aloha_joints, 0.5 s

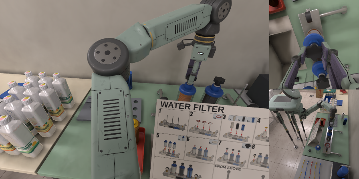R joints -16 120 81 77 62 104 -134, 700 -250 260, 0 0 -100, 93 -37 0, 37. Torso joints 602. Base. Camera 243 -1 545, 79 -1 -61, -1 -100 0
[-0.287, 2.093, 1.420, 1.346, 1.082, 1.811, -2.347, 0.30, 0.602, 0.000, 0.000, 0.000]

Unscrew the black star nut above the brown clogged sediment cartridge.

[-0.294, 2.149, 1.488, 1.344, 1.016, 1.764, -2.938, 0.41, 0.602, 0.000, 0.000, 0.000]
